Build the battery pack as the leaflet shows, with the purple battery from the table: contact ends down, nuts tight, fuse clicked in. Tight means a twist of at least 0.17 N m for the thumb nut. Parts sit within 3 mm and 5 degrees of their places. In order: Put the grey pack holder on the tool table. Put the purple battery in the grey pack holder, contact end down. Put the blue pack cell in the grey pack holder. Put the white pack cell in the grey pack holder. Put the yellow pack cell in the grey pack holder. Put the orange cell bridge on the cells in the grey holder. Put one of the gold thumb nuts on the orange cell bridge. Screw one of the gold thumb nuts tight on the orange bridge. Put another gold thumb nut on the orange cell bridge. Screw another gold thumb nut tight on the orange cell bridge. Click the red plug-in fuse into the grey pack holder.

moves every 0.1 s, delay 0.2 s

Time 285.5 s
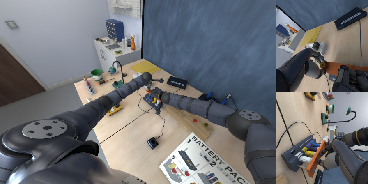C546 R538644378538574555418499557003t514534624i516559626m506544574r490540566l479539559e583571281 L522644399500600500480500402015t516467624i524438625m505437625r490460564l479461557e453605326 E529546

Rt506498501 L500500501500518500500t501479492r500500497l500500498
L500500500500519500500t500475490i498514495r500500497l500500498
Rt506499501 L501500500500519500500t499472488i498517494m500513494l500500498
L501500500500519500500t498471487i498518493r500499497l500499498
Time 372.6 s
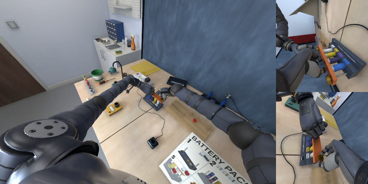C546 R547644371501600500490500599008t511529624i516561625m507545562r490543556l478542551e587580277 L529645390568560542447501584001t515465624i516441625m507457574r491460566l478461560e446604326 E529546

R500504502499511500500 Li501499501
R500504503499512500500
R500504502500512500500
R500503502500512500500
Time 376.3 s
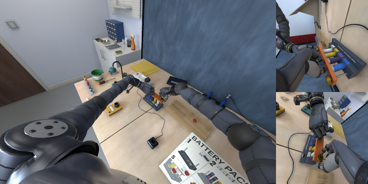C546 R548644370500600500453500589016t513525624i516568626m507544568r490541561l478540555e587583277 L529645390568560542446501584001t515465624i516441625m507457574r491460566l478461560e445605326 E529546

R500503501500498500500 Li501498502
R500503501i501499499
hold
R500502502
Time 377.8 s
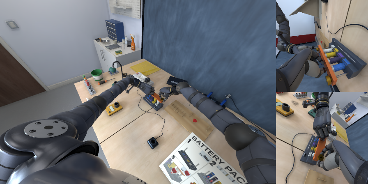C546 R547644370500600501447500585010t515529625i515564626m506544574r490540566l479539560e586583277 L529645390568560542446501584001t515465624i516441625m507457574r491460566l478461560e445605326 E529546

R501504502t503528489i504475489m500500497r500500497l501500497
Ri504475489m500500497r500500497
Rm500500497r500500497l501501498
Rm500500497r500500497l500500498
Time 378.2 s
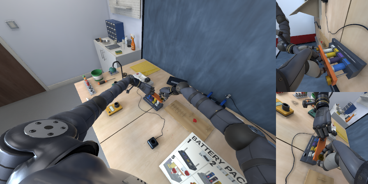C546 R548644370500600501447499585007t515531624i515562625m506544571r490540562l479539557e586583277 L529645390568560543446501584001t515465624i516441625m507457574r491460566l478461560e445605326 E529546

Rm500500497r500500497l500500498
hold
Rm500500497r500501497l500501498
hold
Rm500500497l500501498
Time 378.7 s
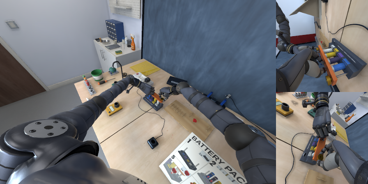C546 R548644370500600501448499585007t516531624i519563625m506544566r490540558l479540554e586583277 L529645390568560543446501584001t515465624i516441625m507457574r491460566l478461560e445605326 E529546

Li501498502
Rm500501498r500501499l500501499
hold
hold
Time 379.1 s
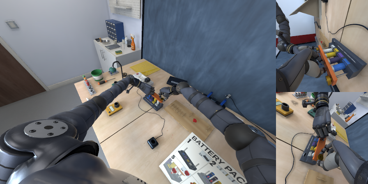C546 R548644370500600501448499585007t516531624i519563625m506544564r490541557l478541552e586583277 L529645390568560542447501584001t515465624i516442626m507457574r491460566l478461560e445605326 E529546

Rr499502499
Li501497500
hold
R500503501499501500500 Li501496500
R500504501499510500500
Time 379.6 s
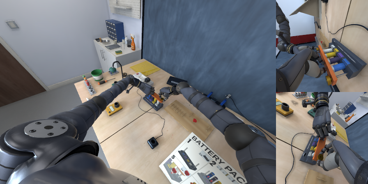C546 R548644370500600501448499585008t515531624i519563625m506545563r490543556l478542551e586583277 L529645390568560542446501584001t515465624i516441625m507457574r491460566l478461560e445605326 E529546

R500504501499519500500
R500503501500523500500
R501503501500524500500
R501504501499527500500t508527490 L499515499
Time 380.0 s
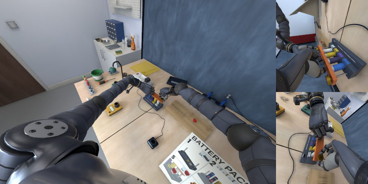C546 R548644370500600501469499595007t511531624i520562625m506545563r490543556l478542551e588582276 L529645390568560543446501584001t515465624i516441625m507457574r491460566l478461560e445604326 E529546

R501504502499531499500
R502503502499533499500t512526490i500476490
R502504502500535499500 Li501498501
R502504502500536499500t515527490
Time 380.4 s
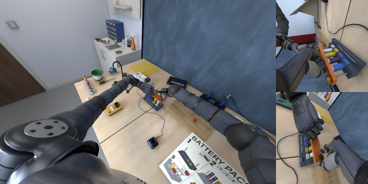C546 R547644370500600500511500599006t508532623i519562625m506545563r490543556l478542551e585583277 L529645390568559543446501584002t515465624i516440625m507457574r491460566l478461560e446605326 E529546

R502504502499537499500
R501504502499532500500 Li501499501
R501504501499518500500
Rt521528489i502479491
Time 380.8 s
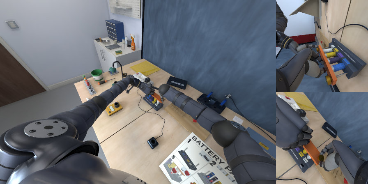C546 R547644370501600501558499582006t504531623i518560624m506545563r490543556l478542551e574585281 L529645390568560542446501584001t515465624i516441625m507457574r491460566l478461560e446605326 E529546

Li502499501
Rt524529489 L500514499
R501502502500500500500t514518495i501487495
Rt503503500i500498500
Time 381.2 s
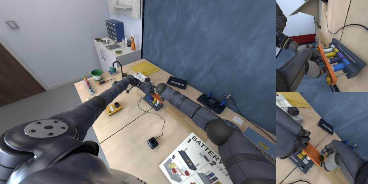C546 R547644370501600501561499579006t503532623i518560624m506545563r490543556l478542551e573585281 L529645390568560542447501585001t515465624i516441626m507457574r491460566l478461560e445605326 E529546

Rt500499500i500501500
Rt500497500i500502500 Li502498500
Rt500497500i500503500
Rt500497500i500504500
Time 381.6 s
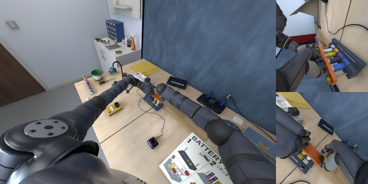C546 R547644371501600501561498579009t503529623i518562625m506545563r490543556l478542551e573585281 L529645390568560542447501584001t515465624i516441626m507457574r491460566l478461560e445605326 E529546

Ri500504500
hold
Ri500503501
hold
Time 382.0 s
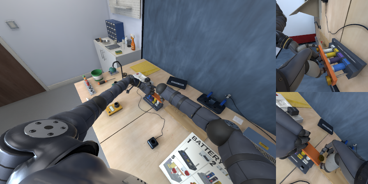C546 R547644370501600501561498579014t503526623i518566625m506545563r490543556l478542551e573585281 L529645390568560542447501584001t515465624i516441625m507457574r491460566l478461560e445605326 E529546

hold
R501502502
hold
Rt506498501i499499500m500499505r500498504l501498502
Rt509498501i498500500m500499506l500499503
Rt509499501i498500500m500500506r500498507l501498506
R499501502t507500500m500500506
Rm500500502r500500504
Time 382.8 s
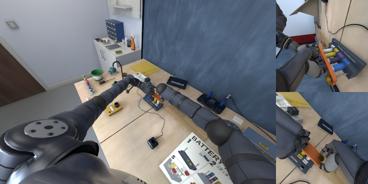C546 R547644370501600501561499579016t511525624i516567625m506544568r490541560l478540555e573585281 L529645390568560542447501585001t515465624i516441625m507457574r491460566l478461560e445605326 E529546

Rm500500502r500500502l500500501
Ri499501500m500500502r500500502l500500501
Rt501500500l500500501
Rm500500502l501500501 Li501499501
R501502502499491500500r500500501
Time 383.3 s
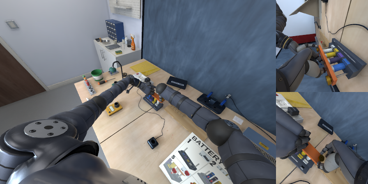C546 R547644370501600501561499579016t514525624i515568625m506544573r490541565l478539559e573585281 L529645390568560542447501585001t515465624i516441625m507457574r491460566l478461560e445605326 E529546

R501502502499480500500
R502502503500474501500
R503502503500473501500
R503502502500473501500t500501501
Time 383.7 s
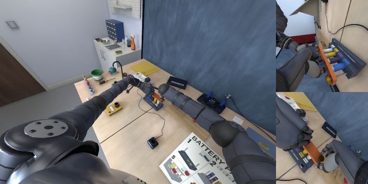C546 R547644371501600501540499592016t515525624i515568625m506544574r490541566l479539559e579585279 L529645390568560542447501585001t515465624i516441626m507457574r491460566l478461560e445605326 E529546

R502503502500473500500
R502503503500474500500t500502500i500498500
R502503503500476501500t499501500i499500500
R501502502500476501500i500501500
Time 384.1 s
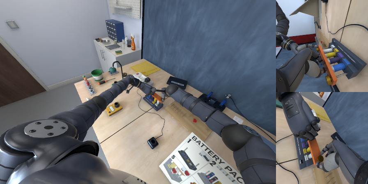C546 R548644371500600501497499600016t516524625i515568625m506544574r490541566l479539559e585585277 L529645390568560542447501584001t515465624i516441626m507457574r491460566l478461560e445605326 E529546

R501502502499477500500i500501500
R502502503499479500500t498502499
R501502503500479501500
R500503502500479501500
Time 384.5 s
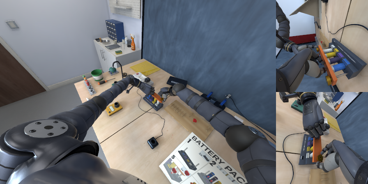C546 R548644371500600500469500595016t515525625i515569625m506544574r490541566l479539559e587584276 L529645390568560542447501585001t515465624i516441626m507457574r491460566l478461560e445605326 E529546

R500502502500484501500
R500502501500492500500
Rt500501500
hold
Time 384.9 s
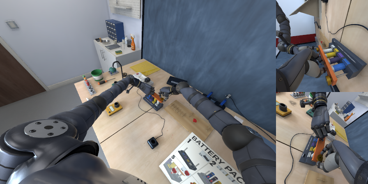C546 R548644371499600501448499585015t514525624i515569625m506544574r490541566l479539559e585585277 L529645390568560542447501585001t515465624i516441626m507457574r491460566l478461560e445605326 E529546

hold
Rt501500500i500499500
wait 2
Rt500504500i500495500
hold
Rt500499500i500495500
Ri500494500
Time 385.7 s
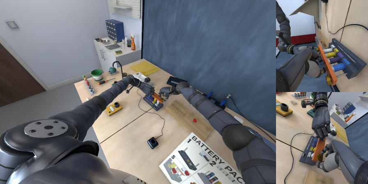C546 R548644371499600501448499585013t515527624i515565626m506544574r490541566l479539559e585585277 L529645390568560542447501585001t515465624i516441626m507457574r491460566l478461560e445605326 E529546

Rt500499500
Ri501494500
Rt501505499i501494498 Li502498500
R501504501t502516496i503485494m500500498r500500498l500500498
Rt502525492i504476489m500500497r500500497
